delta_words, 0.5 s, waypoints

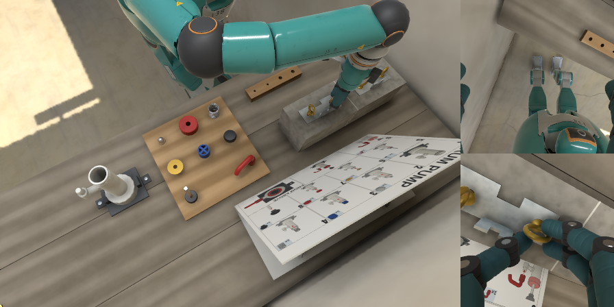R 253 600 372, 1 100 1, 50 -1 86, 8, tips 0 -13 144, 12 12 146, -12 12 146. L 272 391 652, 0 100 0, -61 0 -80, 126, tips 0 75 145, 12 -74 147, -12 -74 147. Camera 1568, -1 93 36, 100 1 0

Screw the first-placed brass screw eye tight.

R up 1 away 1 ccw 7 open 16t500489502i500505501m500504500 L right 0
